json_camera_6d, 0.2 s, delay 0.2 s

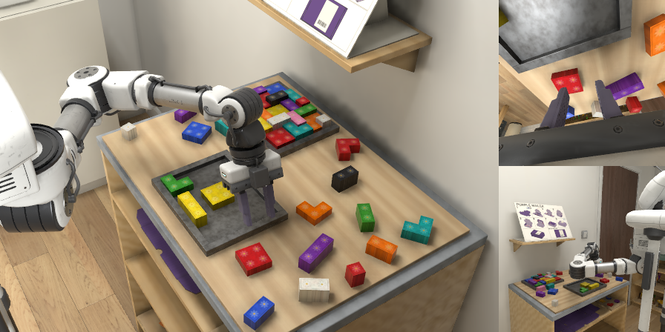R 19 97 1201, 16 91 38, 89 -29 35, 41. Base. Camera 953, 0 -76 -65
{"arm": {"position": [0.019, 0.097, 1.201], "rotation": [-0.428, -0.280, 0.859, 0.890, -0.294, 0.347], "gripper": 0.041}, "base": [0.000, 0.000, 0.000]}

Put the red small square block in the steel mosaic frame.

{"arm": {"position": [0.105, 0.128, 1.166], "rotation": [-0.403, -0.443, 0.801, 0.912, -0.268, 0.310], "gripper": 0.041}, "base": [0.000, 0.000, 0.000]}
